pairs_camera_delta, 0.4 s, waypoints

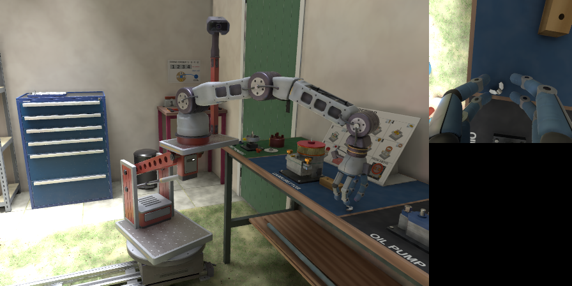R 441 178 1061, -5 95 32, 85 -12 50, 34, tips 19 -25 147, 18 25 147, -18 25 147, -18 -25 147. Base. Camera 473, 1 -97 -25

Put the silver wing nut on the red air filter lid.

position x=+8 y=+16 z=+1 rotation rx=+0.1 ry=+0.5 rz=+0.1 grip=-1 thumb thumb_x=+0 thumb_y=+0 thumb_z=+0 index index_x=+0 index_y=+0 index_z=+0 middle middle_x=+0 middle_y=+0 middle_z=+0 ring ring_x=+0 ring_y=+0 ring_z=+0 | base forward=+0 left=+0 turn_left=+0.0
